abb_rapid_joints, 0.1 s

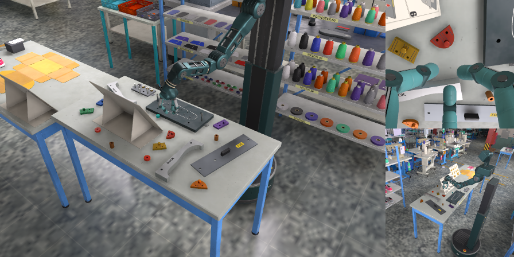R joints 7 42 62 -15 -69 -153, 644 -87 176, -3 5 -100, -84 53 5, 27, tips 0 -25 152, 17 10 151, -17 10 151. Torso joints 831. Base. Camera 1611 1010 1204, -56 -54 -62, -69 72 -1
MoveAbsJ [6.9,41.5,62.0,-14.6,-69.5,-152.9], vmax, fine, tool0;
g_MoveTo 26.5;
Set_thumb [0.0,-25.2,152.5];
Set_index [17.1,9.9,151.5];
Set_middle [-17.0,9.8,151.4];
Set_torso [830.8];
Set_base [0.0,0.0,0.0];

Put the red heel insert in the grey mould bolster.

MoveAbsJ [5.5,39.4,65.3,-13.7,-67.1,-159.1], vmax, fine, tool0;
g_MoveTo 12.6;
Set_thumb [0.0,-24.2,152.5];
Set_index [19.1,10.9,152.5];
Set_middle [-19.0,10.8,152.4];
